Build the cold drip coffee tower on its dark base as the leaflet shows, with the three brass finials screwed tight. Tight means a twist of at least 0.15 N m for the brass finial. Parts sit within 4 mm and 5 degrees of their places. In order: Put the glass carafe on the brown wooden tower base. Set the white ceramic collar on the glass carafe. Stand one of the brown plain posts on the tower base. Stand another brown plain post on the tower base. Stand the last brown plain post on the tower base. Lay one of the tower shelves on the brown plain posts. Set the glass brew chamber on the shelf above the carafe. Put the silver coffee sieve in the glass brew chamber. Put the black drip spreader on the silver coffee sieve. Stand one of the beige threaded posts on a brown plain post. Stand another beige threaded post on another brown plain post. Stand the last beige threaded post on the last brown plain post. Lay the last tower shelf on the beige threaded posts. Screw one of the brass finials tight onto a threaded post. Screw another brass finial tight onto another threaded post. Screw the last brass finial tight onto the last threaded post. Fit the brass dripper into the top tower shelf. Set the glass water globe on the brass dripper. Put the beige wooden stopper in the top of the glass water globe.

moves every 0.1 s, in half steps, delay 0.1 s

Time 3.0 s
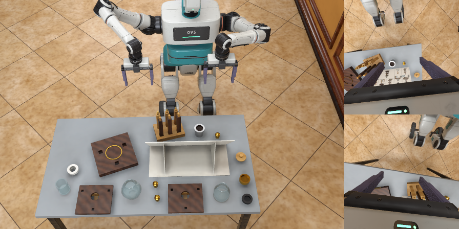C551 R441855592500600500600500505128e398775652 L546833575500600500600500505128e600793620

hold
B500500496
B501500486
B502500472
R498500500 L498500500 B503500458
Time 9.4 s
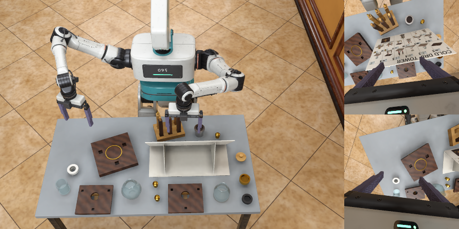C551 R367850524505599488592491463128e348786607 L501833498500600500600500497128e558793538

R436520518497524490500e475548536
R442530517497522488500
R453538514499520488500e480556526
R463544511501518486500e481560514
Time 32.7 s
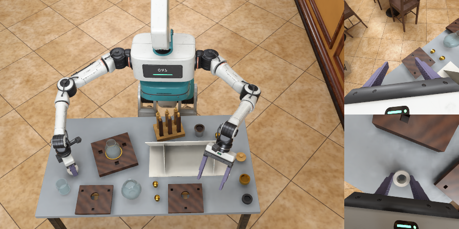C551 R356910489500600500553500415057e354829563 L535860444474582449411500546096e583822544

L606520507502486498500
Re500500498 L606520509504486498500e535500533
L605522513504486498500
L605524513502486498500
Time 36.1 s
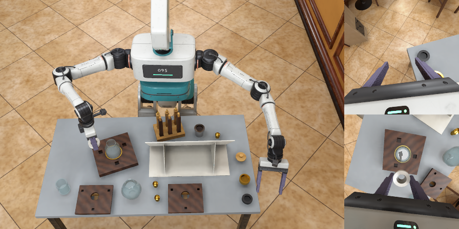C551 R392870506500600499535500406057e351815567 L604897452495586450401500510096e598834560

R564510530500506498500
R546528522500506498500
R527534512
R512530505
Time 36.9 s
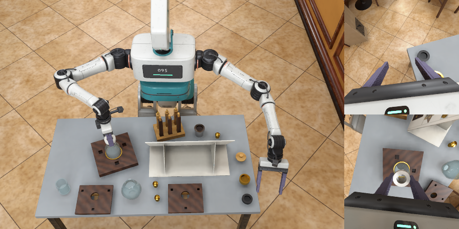C551 R408875513500600500529500404057e353816564 L604897452495586450401500510096e598834560

hold
R500502498
R500504498
R500506498
R500506498
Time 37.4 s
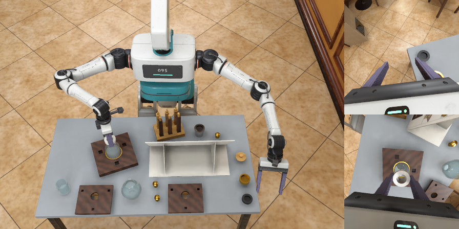C551 R408876513500600500529500404057e353816564 L604897452495586450401500510096e598834560

R500508498
R500510500
R500510500
R500510500
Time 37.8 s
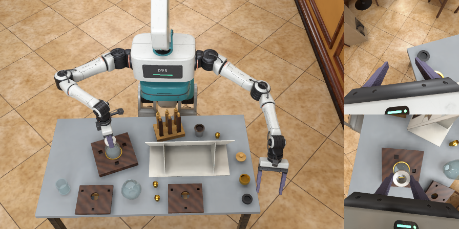C551 R408878513500600500529500404057e353817564 L604897452495586450401500510096e598834560

R500510500
R500510500
R500510500
R500510500
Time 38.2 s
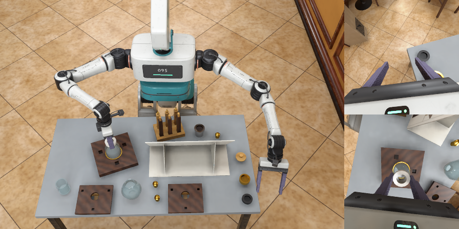C551 R408880513500600500529500404057e353818564 L604897452495586450401500510096e598834560

R500510500
R500508500
hold
R500508500500500500500
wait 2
R500500500
hold
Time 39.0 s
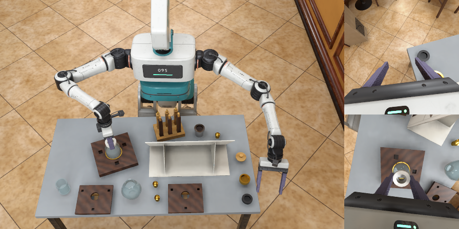C551 R408882512500600500529500404057e353819564 L604897452495586450401500510096e598834560

hold
hold
R500500500500500500517
hold
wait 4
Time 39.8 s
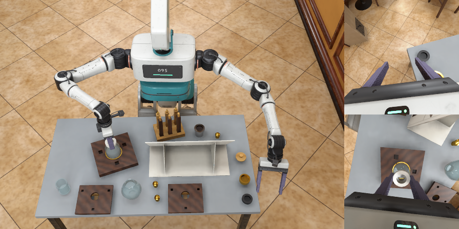C551 R408882513500600500529500404060e353819564 L604897452495586450401500510096e598834560

hold
hold
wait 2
R500484500
R502466500
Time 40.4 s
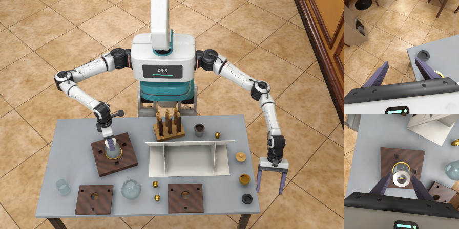C551 R408880512500600500528500404074e353818564 L604897452495586450401500510096e598834560

R513452507
R529444515500500500462
R552444525
R571452534
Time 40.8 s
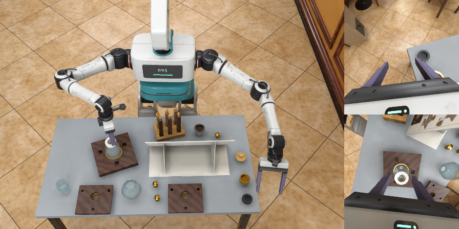C551 R415869516500600499529499404066e355814561 L604897452495586450401500510096e598834560

R583460537
R589466540e546466462
R591470542500502500500
R590474544
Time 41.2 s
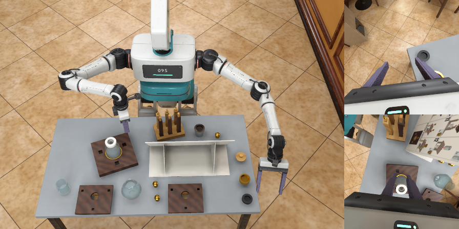C551 R431861524500600499528499404036e362808555 L604897452495586450401500510096e598834560

R591478542
R593480542502500498500
R594482544502502498500
R593488542e575466472
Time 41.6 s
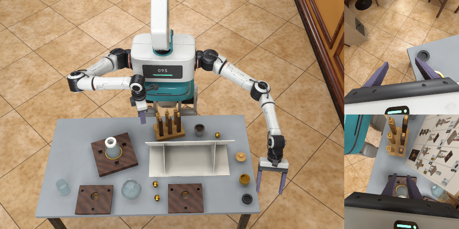C551 R455856535500600500527500404036e381800544 L604897452495586450401500510096e598834560

R583496539e570474478
R569506534e562488481
R548516522
R525520510
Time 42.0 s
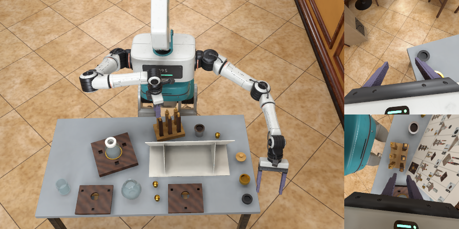C551 R469856542499600500527500404036e393796541 L604897452495586450401500510096e598834560

R510514503
hold
hold
hold
R498514500
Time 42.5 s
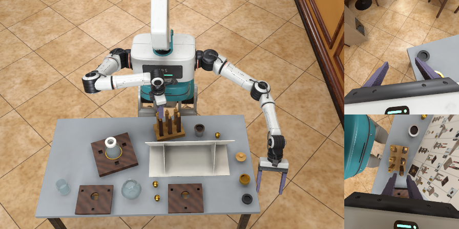C551 R471859542500600500527500404036e396797540 L604897452495586450401500510096e598834560

R498532500500498498500
R498552500500496498500
R498566500
R500572500
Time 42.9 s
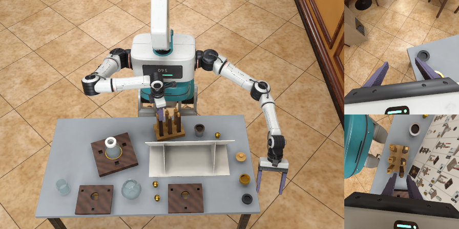C551 R471865542501600500528500404036e395801539 L604897452495586450401500510096e598834560

R500572500
R500568500
R502562500
R502546500
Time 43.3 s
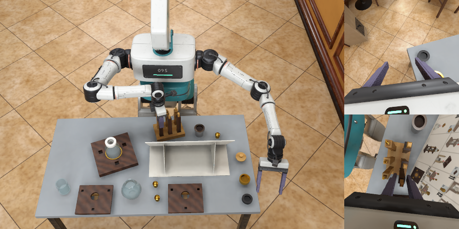C551 R471883542501600500528500404036e396811536 L604897452495586450401500510096e598834560

R500528500
R500514500
R500506500
hold
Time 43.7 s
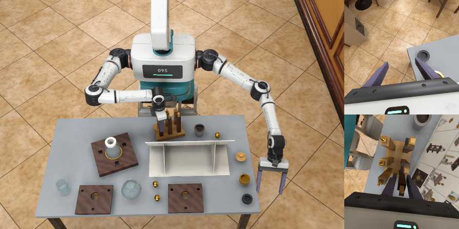C551 R471889542501600500528500404036e396813535 L604897452495586450401500510096e598834560

hold
R500500500500500500464
hold
hold
hold
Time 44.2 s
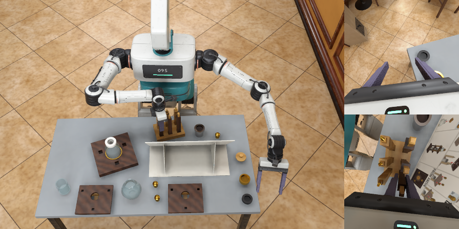C551 R471889542501600500528500404020e396813535 L604897452495586450401500510096e598834560

hold
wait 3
R500478500e500478504
R498458500e497470506
R490444497
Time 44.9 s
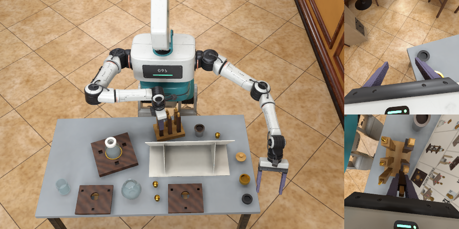C551 R471884542501600500529499404019e396810536 L604897452495586450401500510096e598834560

R479436492
R457430484
R438430478500498502500
R424434475
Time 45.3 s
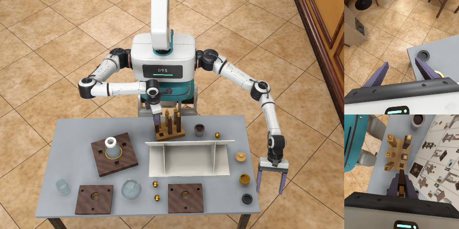C551 R462869539501600499529499404019e386804541 L604897452495586450401500510096e598834560

R418438473
R416442471500498500500
R414442470
R412446470500498502500
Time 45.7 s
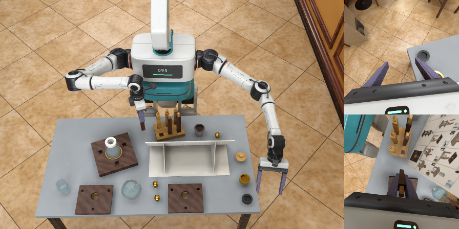C551 R443856533502600499530499405019e370802551 L604897452495586450401500510096e598834560

R412448470e456492542
R412450468502498502500e460482547
R412454468e464480547
R412464470500498502500e468484545
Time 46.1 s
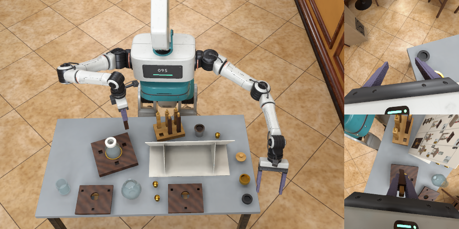C551 R423844526502600500532500405019e360800561 L604897452495586450401500510096e598834560

R416474471e472488540
R422486471e477500530
R426502473500498502500e479504528
R432520476e479506528
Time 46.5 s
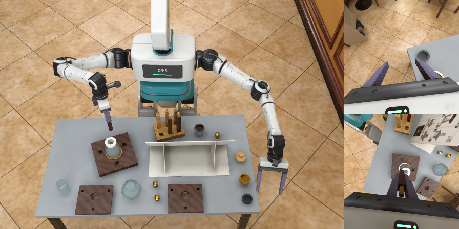C551 R406842520501600501533500406019e354799569 L604897452495586450401500510096e598834560

R438534478e478516524
R449550482498498502500
R459564486
R469578489
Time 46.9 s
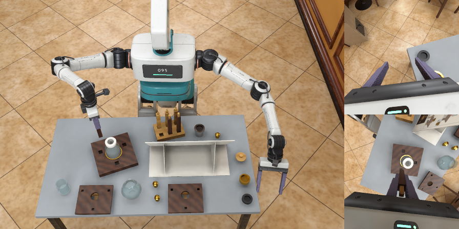C551 R395850516501600500534500406019e351802572 L604897452495586450401500510096e598834560

R477586492500498500500
R486588495
R492580497
R496560500
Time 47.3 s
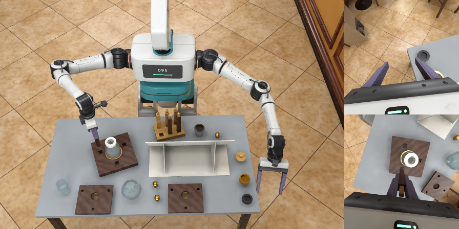C551 R390869514501600500535500406019e347810575 L604897452495586450401500510096e598834560

R500538500e498504504
R500518500
hold
R500500500
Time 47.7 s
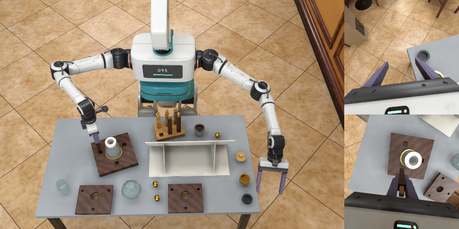C551 R390877514501600500535500406019e346813576 L604897452495586450401500510096e598834560

hold
R500500500500498500500
R500502500
R500504500
R500506500
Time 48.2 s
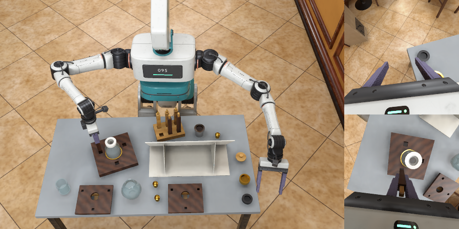C551 R390877514501600500536500407019e346813576 L604897452495586450401500510096e598834560

R500506500
R500508500
R500510500
R500510500
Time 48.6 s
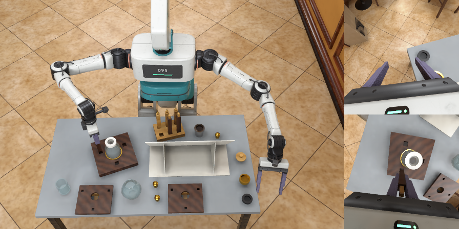C551 R390879514501600500536500407019e346813576 L604897452495586450401500510096e598834560

R500510500
R500510500
R500510498
R500510500
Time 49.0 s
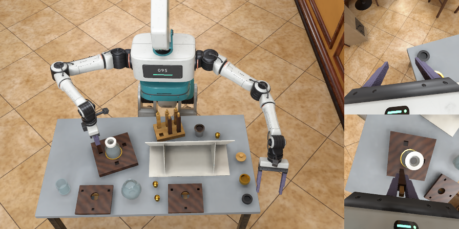C551 R390881514501600500536500407019e346814575 L604897452495586450401500510096e598834560

R500510500
R500510500
R502510500
R502510500
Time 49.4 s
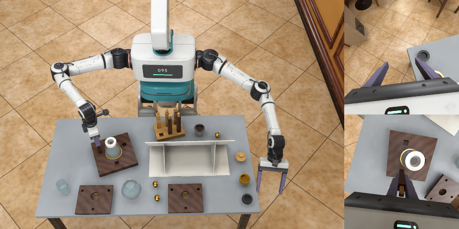C551 R390883514501600500536500407019e346815575 L604897452495586450401500510096e598834560

R500510500
R500510500
R500512500500498498500
R500512500
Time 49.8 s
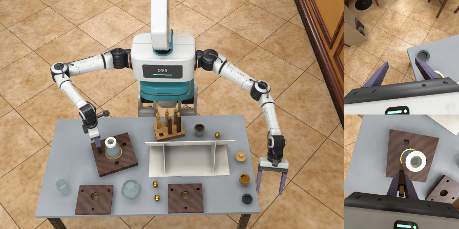C551 R390886514501600500537500407019e346816575 L604897452495586450401500510096e598834560

R502510500
hold
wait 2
R500500500
hold
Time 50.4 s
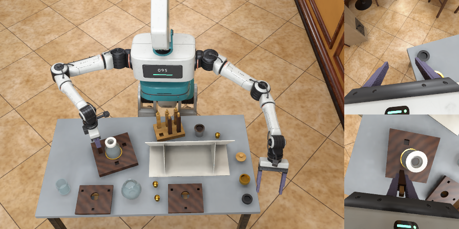C551 R390887514501600500537500407019e346816575 L604897452495586450401500510096e598834560

R500500500500500500500
hold
R500500500500500500514
R500500500500500500513
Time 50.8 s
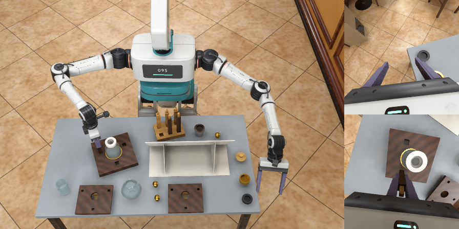C551 R390887514501600500537500407019e346816575 L604897452495586450401500510096e598834560

hold
hold
hold
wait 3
R500484500
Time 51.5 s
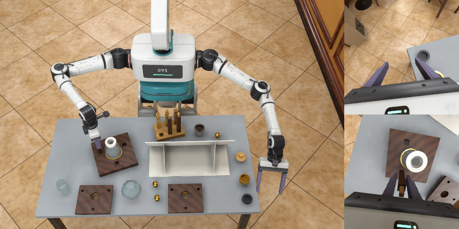C551 R390887514501600500537500407032e346816575 L604897452495586450401500510096e598834560

R502466500
R500442498
R500422500
R500412500
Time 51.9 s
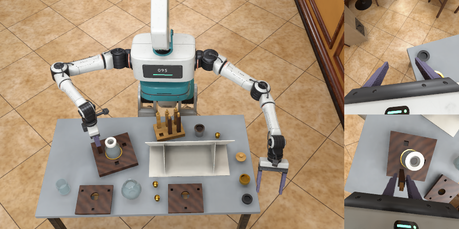C551 R390880514501600500537500407032e346814575 L604897452495586450401500510096e598834560

R500414500
R502428500502504500500
R504444500500508500500e508474495
R510454501500516500500
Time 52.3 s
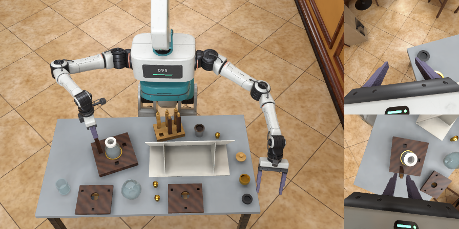C551 R390860514501600500535500406032e348807574 L604897452495586450401500510096e598834560

R522460502500524500500
R538480503502526502500
R548500504500528502500
R542522504500528500500
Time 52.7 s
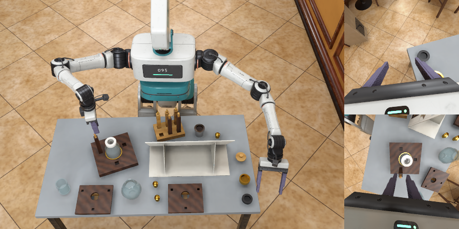C551 R395853515500600500520500402032e350804572 L604897452495586450401500510096e598834560

R530534503500524500500
R516534501500514500500
R506526503500506498500
R502514502500502498500
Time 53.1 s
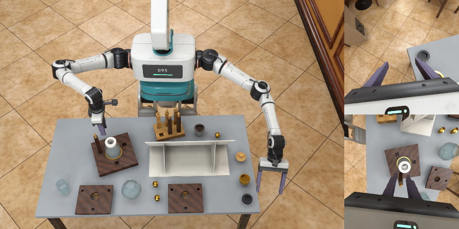C551 R402860515500600500503500400032e352805569 L604897452495586450401500510096e598834560

R500504500
hold
hold
B500500501
B499500510
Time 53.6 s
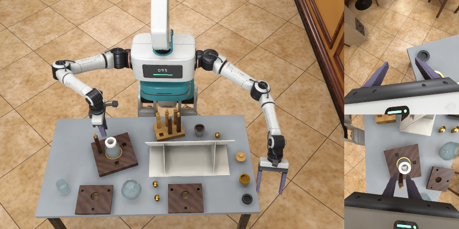C551 R403861515500600500502500400032e352806569 L604897452495586450401500510096e598834560

B498500527
R502500500 L504500502 B496500544
B495500554
R502500500 L502500502 B495500557
